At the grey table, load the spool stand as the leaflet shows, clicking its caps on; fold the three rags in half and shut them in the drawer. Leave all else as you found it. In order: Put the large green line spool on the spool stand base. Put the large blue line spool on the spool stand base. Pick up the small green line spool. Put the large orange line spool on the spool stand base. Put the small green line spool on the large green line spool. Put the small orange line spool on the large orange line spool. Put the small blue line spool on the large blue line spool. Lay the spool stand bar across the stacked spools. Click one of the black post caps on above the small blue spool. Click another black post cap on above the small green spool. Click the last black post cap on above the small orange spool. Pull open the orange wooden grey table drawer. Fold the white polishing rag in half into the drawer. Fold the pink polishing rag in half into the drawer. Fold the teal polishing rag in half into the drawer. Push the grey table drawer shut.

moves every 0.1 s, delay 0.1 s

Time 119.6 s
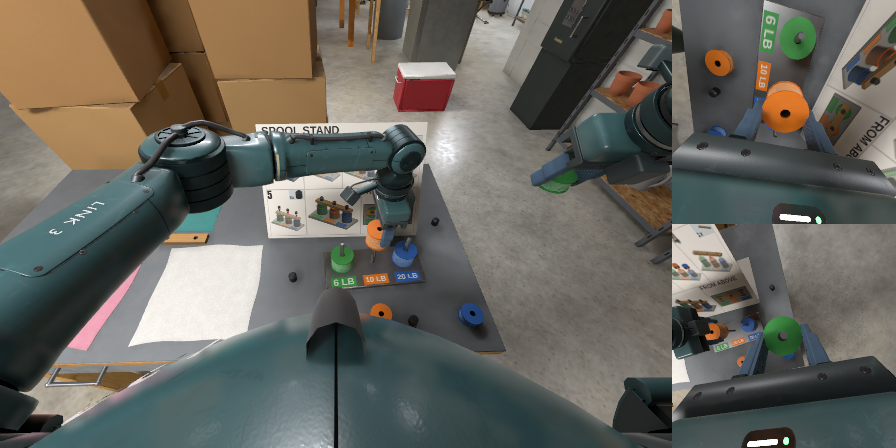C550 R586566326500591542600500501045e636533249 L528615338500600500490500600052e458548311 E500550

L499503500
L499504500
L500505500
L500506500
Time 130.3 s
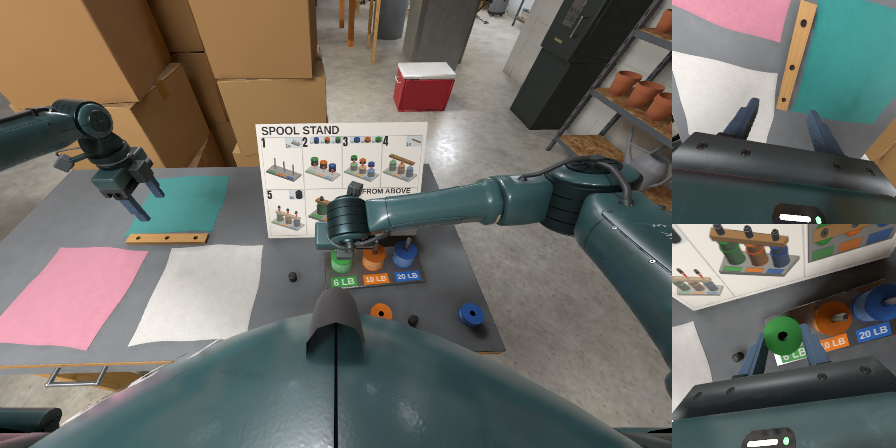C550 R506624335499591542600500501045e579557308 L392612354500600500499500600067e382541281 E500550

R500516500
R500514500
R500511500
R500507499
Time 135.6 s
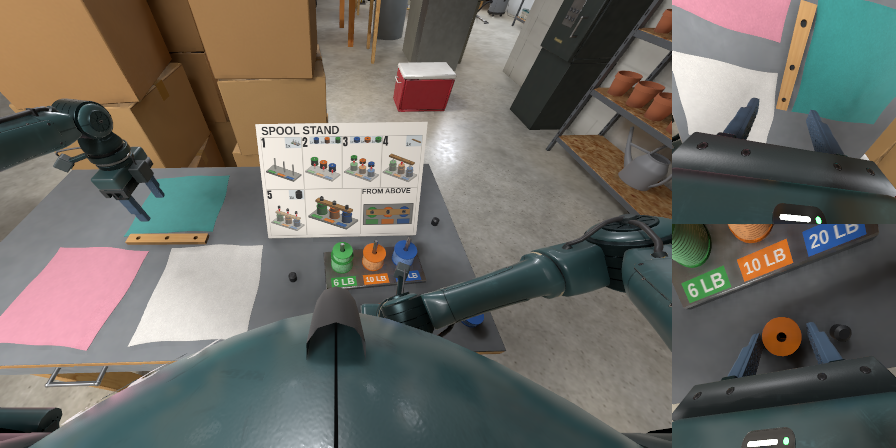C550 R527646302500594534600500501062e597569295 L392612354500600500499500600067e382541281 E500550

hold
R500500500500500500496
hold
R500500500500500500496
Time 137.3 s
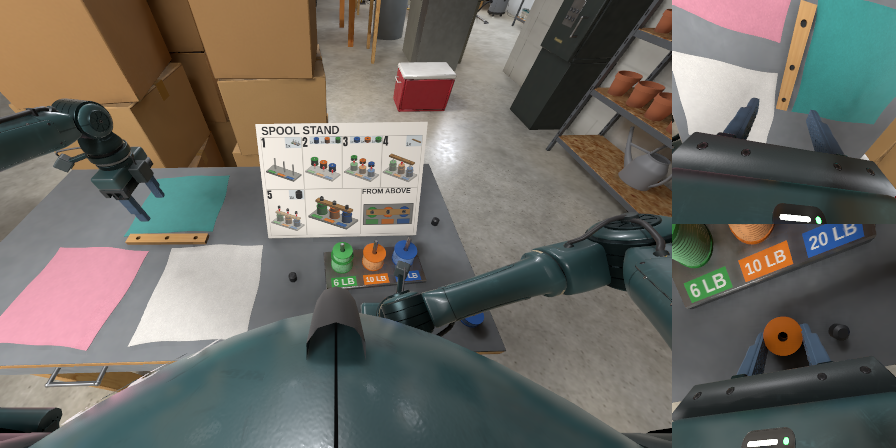C550 R527644302500594534600500501046e598569295 L392612354500600500499500600067e382541281 E500550

R500474504e503484506
R499474506e503485505
R499473508e503485505
R498472512501500500500e501483506
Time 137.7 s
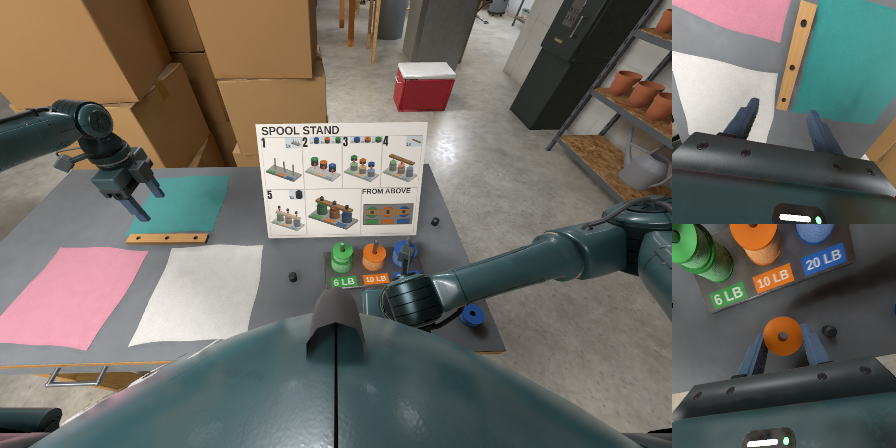C550 R527633304500594534600500501046e599563297 L392612354500600500499500600067e382541281 E500550

R498472516
R498473522
R497474527
R497479530
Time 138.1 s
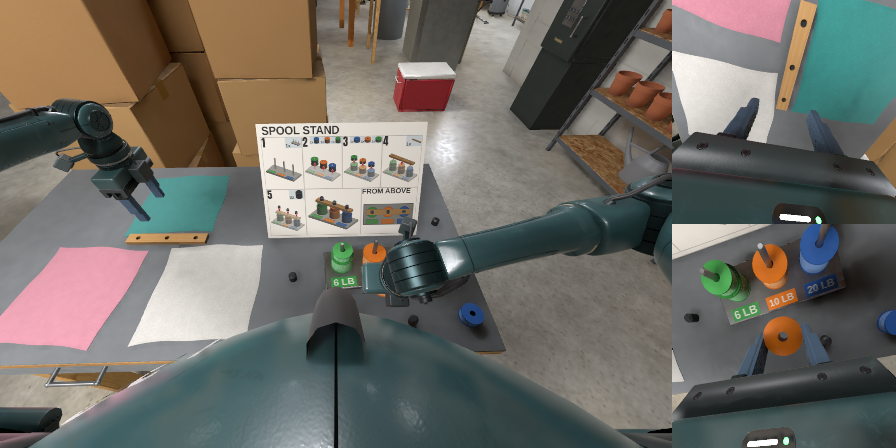C550 R526621311500594534600500501046e600555299 L392611354500600500499500600067e382541281 E500550

R497485531
R499492530
R500497529e498492503
R500501527
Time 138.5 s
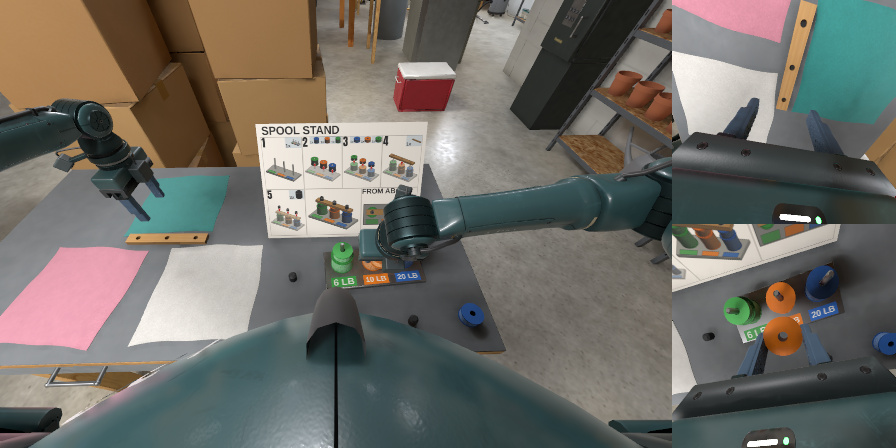C550 R526616323500594534600500501046e600550301 L392611354500600500499500600067e382541281 E500550

R500503526
R500504525
R500505522
R500504513
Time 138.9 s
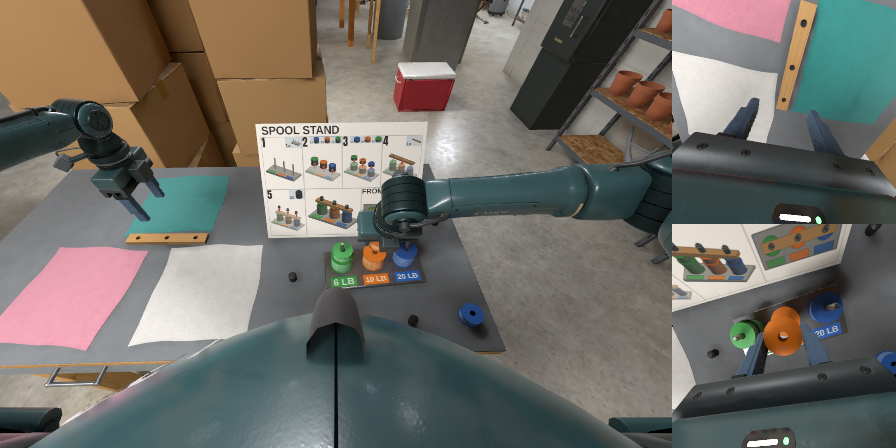C550 R525618335500594534600500501046e598549302 L392611354500600500499500600067e382541281 E500550

R500501505
hold
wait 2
R500501500
R500502501
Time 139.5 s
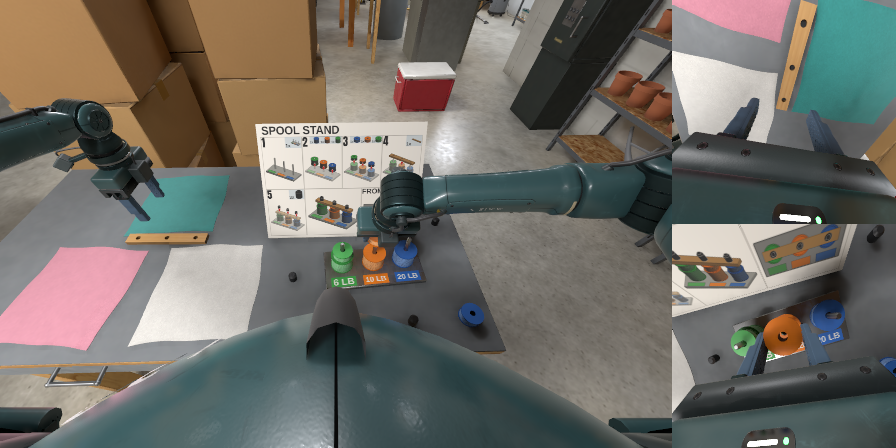C550 R525618336500594534600500501046e597549302 L392611354500600500499500600067e382541281 E500550

R500504501
R500505500
R500506499
R500506500
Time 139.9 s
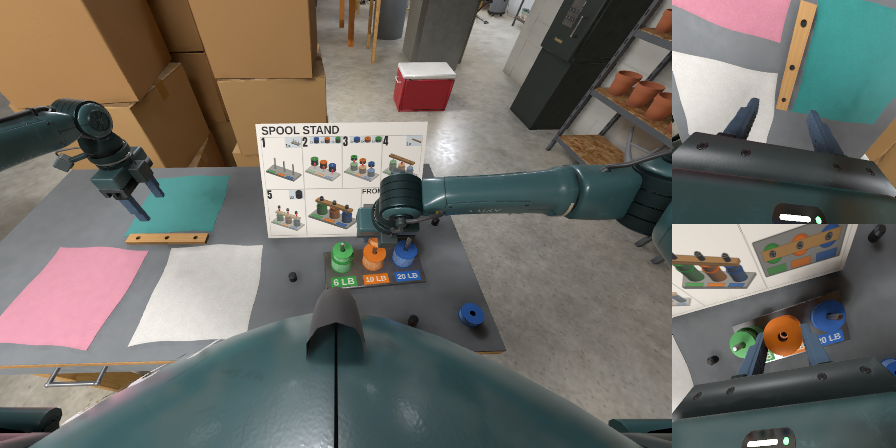C550 R525620337500594534600500501046e597550302 L392611354500600500499500600067e382541281 E500550

R500506500
R499506500
R499510500
R500514500
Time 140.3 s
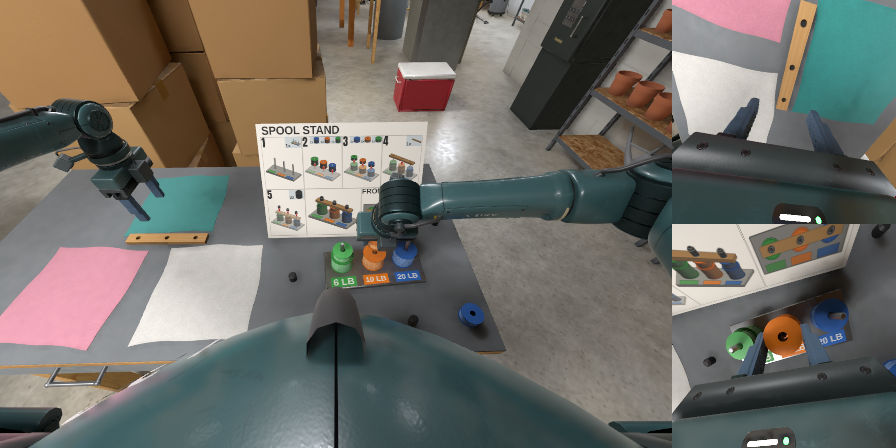C550 R525622337500594534600500501046e597552302 L392611354500600500499500600067e382541281 E500550

R500517500
R500516500e497505500
R500515500
R500513500
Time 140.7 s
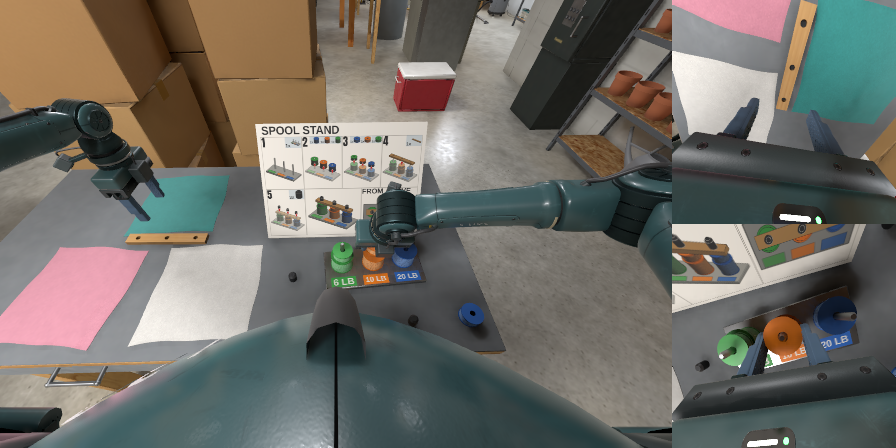C550 R525629337500594534600500501046e595555302 L392612354500600500499500600067e382541281 E500550

R500510500
R500505500
hold
hold
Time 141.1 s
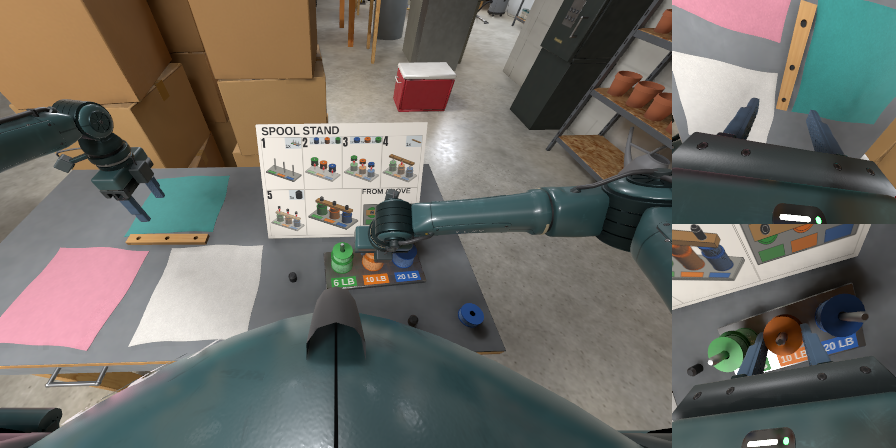C550 R525632337500594535600500501046e595557302 L392612354500600500499500600067e382541281 E500550

R500501500500500500521
hold
hold
R501501500
hold
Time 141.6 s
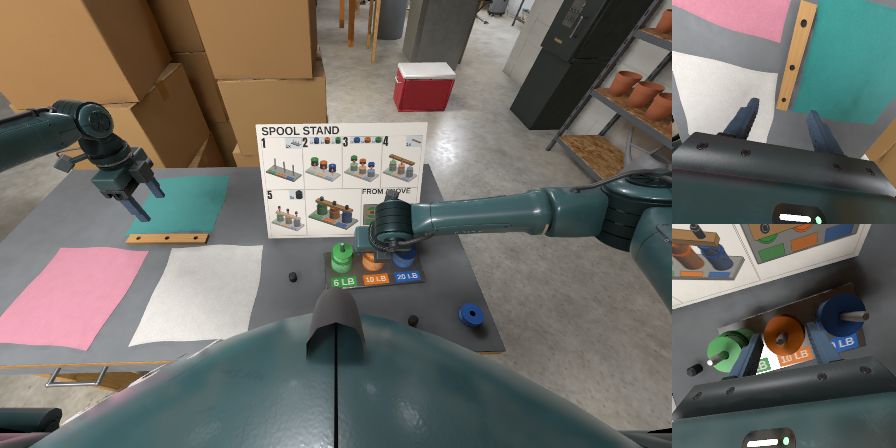C550 R525633337500594534600500501066e595557302 L392612354500600500499500600067e383541281 E500550

hold
hold
hold
R500486499
R500473498
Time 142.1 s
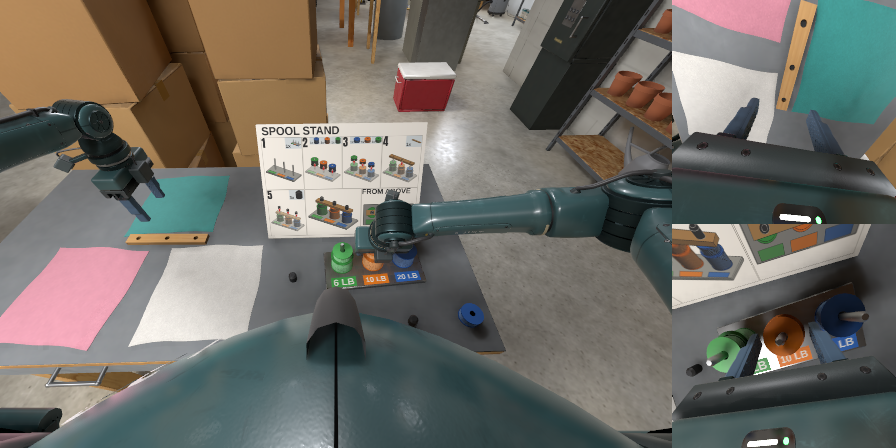C550 R525632337500594534600500501067e595557302 L392612354500600500499500600067e382541281 E500550

R500466498 L500500500
R500469496
R502477494
R506486491499500500503
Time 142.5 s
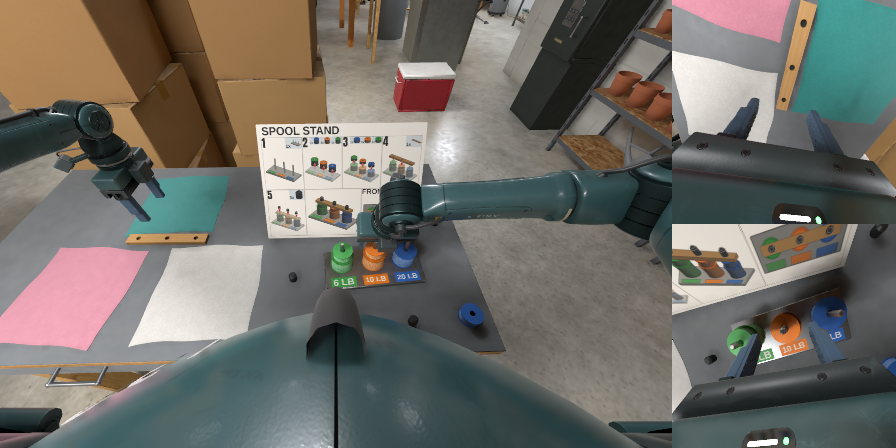C550 R526619335500594535600500501067e598550302 L392612354500600500499500600067e383541281 E500550

R515492487e516491492
R524494481
R534496475
R540497472
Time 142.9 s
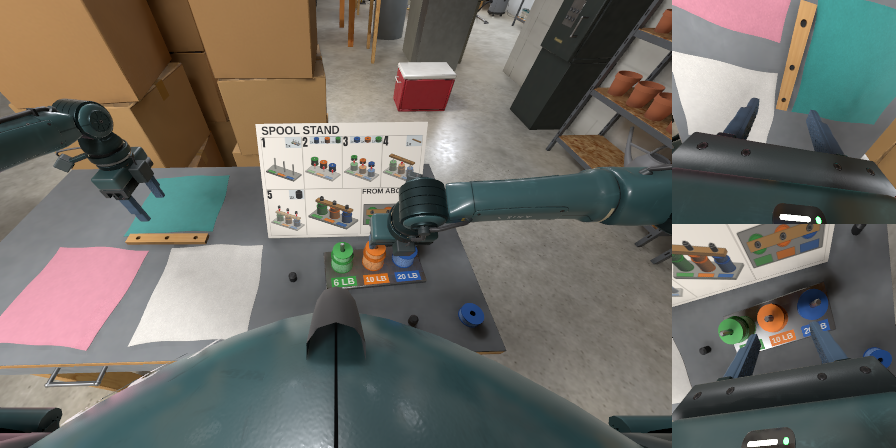C550 R533616329500594534600500501070e604548298 L392612354500600500499500600067e383541281 E500550

R543499472
R542500473500500500503
R538502476e530493461
R535505478
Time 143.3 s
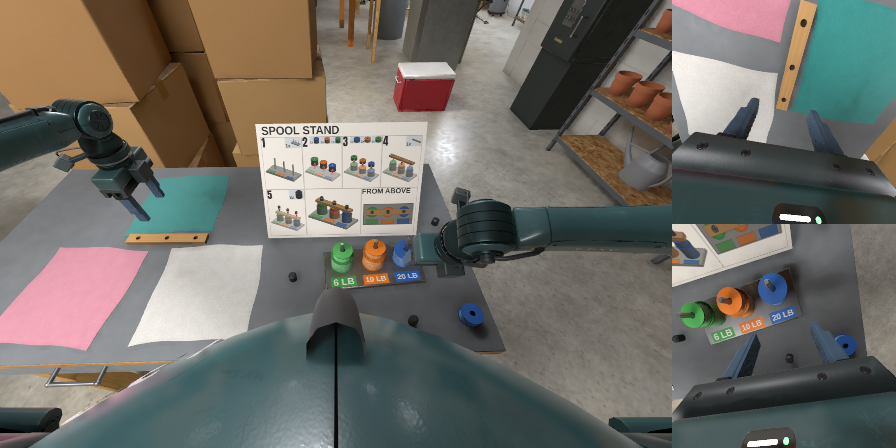C550 R550615318499594534600501501073e620546283 L392611354500600500499500600067e382541281 E500550

R532510480
R531515481
R529518483
R528520484
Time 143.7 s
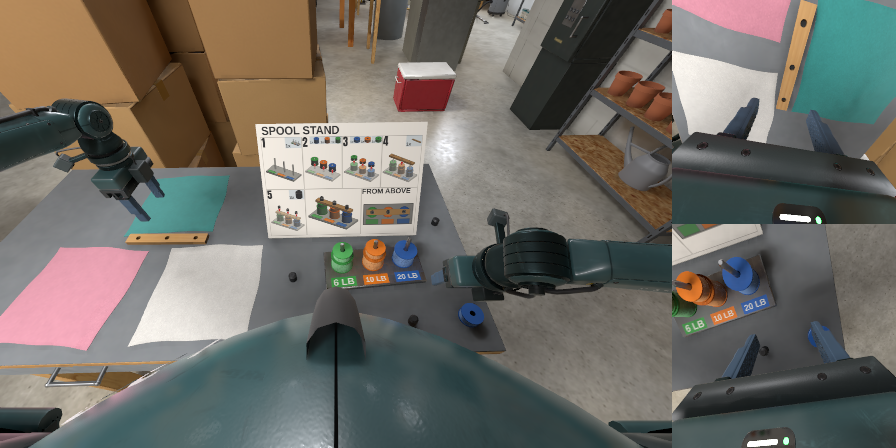C550 R563620310499594534600501501073e630544267 L392612354500600500499500600067e382541281 E500550

R526521485
R524521487
R522521489
R519519490
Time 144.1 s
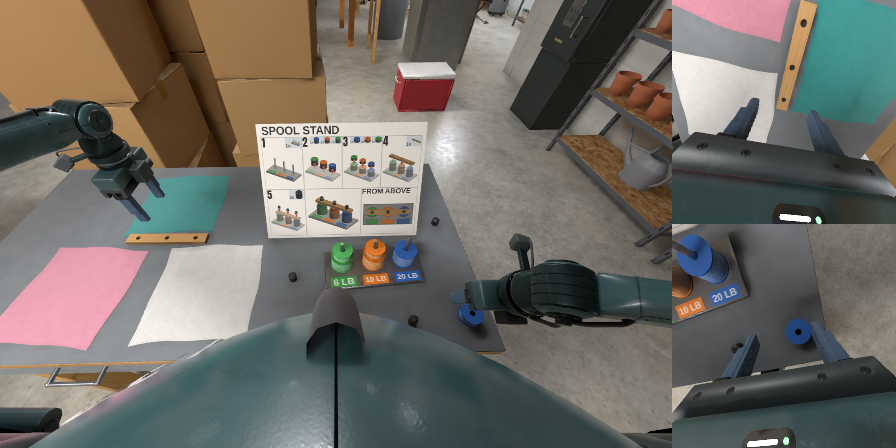C550 R575629303499594534600501501073e635544252 L392612354500600500499500600067e382541281 E500550

R511512493
hold
hold
hold
hold
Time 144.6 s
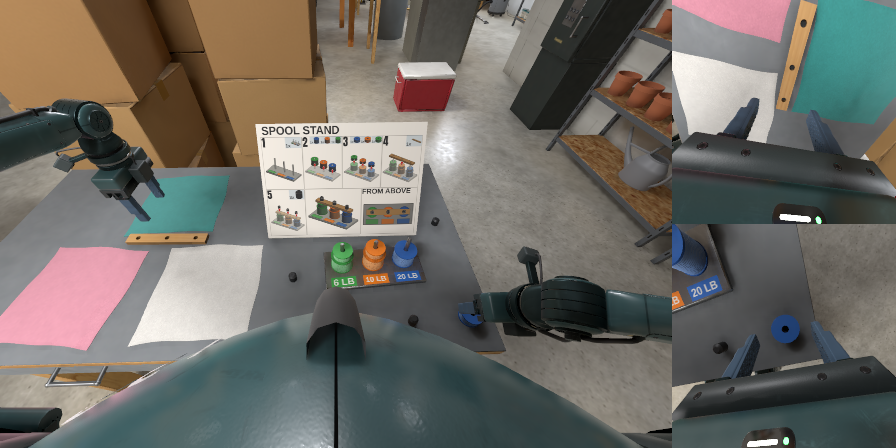C550 R578632301499594534600501501073e635544250 L392612354500600500499500600067e382541281 E500550

R500505501
R500511501500500499497
R500517501
R500518501
R500518501
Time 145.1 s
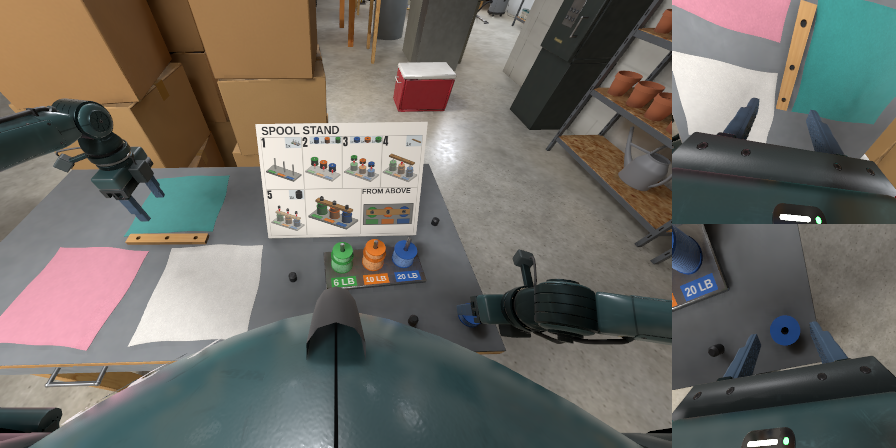C550 R578637302500594534600500501070e634546254 L392612354500600500499500600067e382541281 E500550

R500518501
R500517501e496506511
R500514500e497504509
R500508500
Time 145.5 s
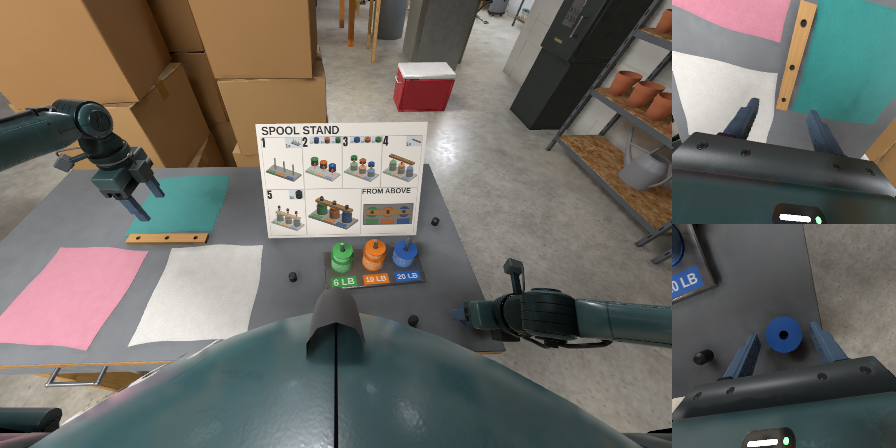C550 R578645302500594534600500501070e633549258 L392612354500600500499500600067e382541281 E500550

hold
hold
R501500500500500500496
hold
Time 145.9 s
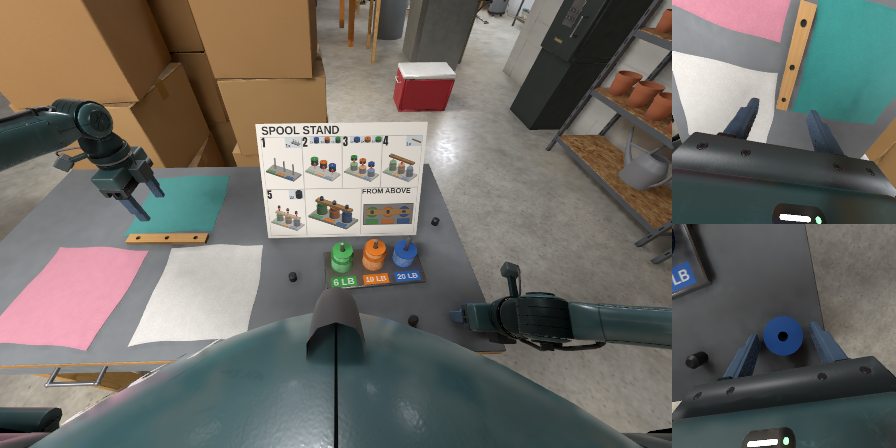C550 R578646302500594534600500501068e633549258 L392611354500600500499500600067e382541281 E500550

R500500500500500500496
hold
R500500500500500500496
hold
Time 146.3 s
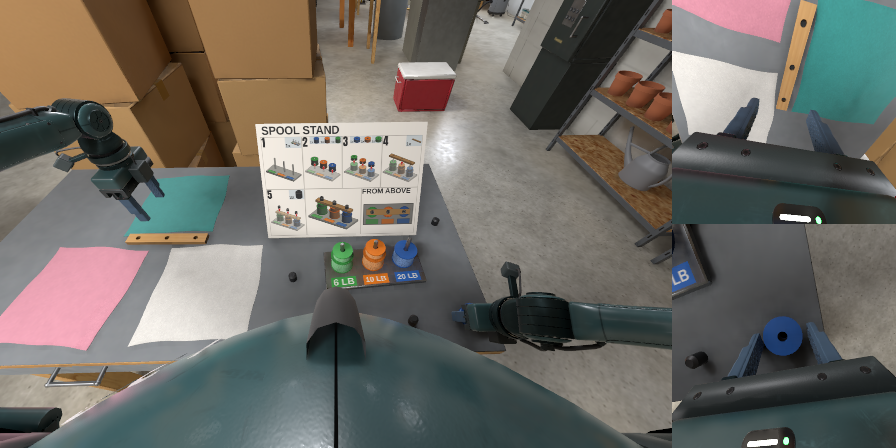C550 R578646302500594534600500501058e633549258 L392611354500600500499500600067e382541281 E500550

R500500500500500500496
hold
R500500500500500500496
hold
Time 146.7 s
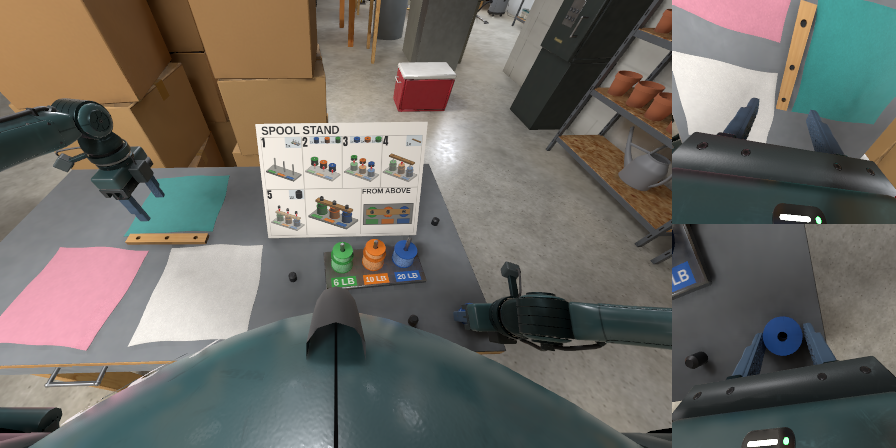C550 R578646302500594534600500501050e633549258 L392611354500600500499500600067e382541281 E500550

R500500500500500500496
hold
R500500500500500500496
hold
R500500500500500500496
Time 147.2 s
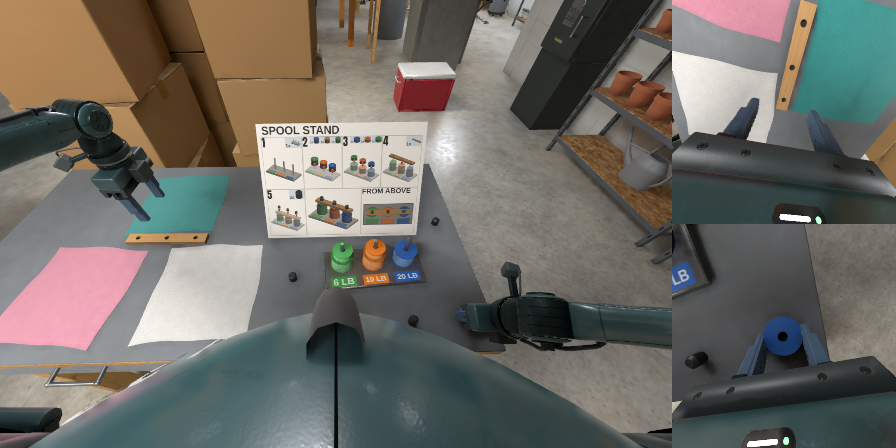C550 R578646302500594534600500501045e633549258 L392611354500600500499500600067e382541281 E500550

hold
R500500500500500500505
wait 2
R499489501
R498479502
R497472503
R496472504
